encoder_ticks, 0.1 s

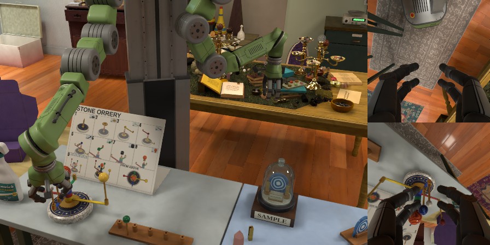R joints 21 28 39 11 30 -122 103, 482 -406 153, -40 -7 -91, 14 -99 1, 35, tips 18 -26 146, 18 25 147, -18 26 146, -18 -26 147. L joints 102 -35 53 91 126 141 13, 23 479 195, 0 0 -100, -98 18 0, 40, tips 18 28 147, 18 -28 147, -18 -28 147, -18 28 146. Torso joints 804. Base. Camera 1429 -202 847, -87 18 -46, 20 98 0
2286,2364,2494,2168,2390,663,3223,35,18,-26,146,18,25,147,-18,26,146,-18,-26,147,3207,1646,2651,3089,3478,3647,2198,40,18,28,147,18,-28,147,-18,-28,147,-18,28,146,804,0,0,2048

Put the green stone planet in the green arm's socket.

2287,2362,2499,2167,2391,659,3224,36,18,-26,146,18,25,147,-18,26,146,-18,-26,147,3207,1646,2651,3089,3478,3647,2198,40,18,28,147,18,-28,146,-18,-28,146,-18,28,146,804,0,0,2048
